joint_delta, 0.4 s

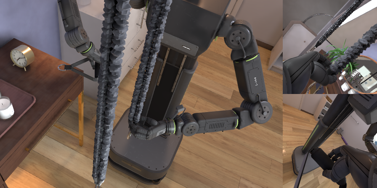R joints 53 91 -86 133 107 -63 -94, 228 -272 944, 2 -1 -100, -55 83 -2, 26, tips 13 20 104, 23 58 105, 4 59 105, -9 59 102, -22 55 92. L joints 19 43 -52 113 -161 1 -70, 455 4 1018, 0 -100 -3, -100 0 0, 19, tips 13 -23 104, 17 -55 105, 3 -54 105, -10 -54 102, -23 -61 92. Torso joints 802. Camera 1009 145 1846, -63 -16 -76, -42 89 16

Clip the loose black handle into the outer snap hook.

R515349518535428429590485t505543477i494474489m500489496r500494499l499497500 L500501500500500500500487t500494500i500507500m500508500r500508500l500507500
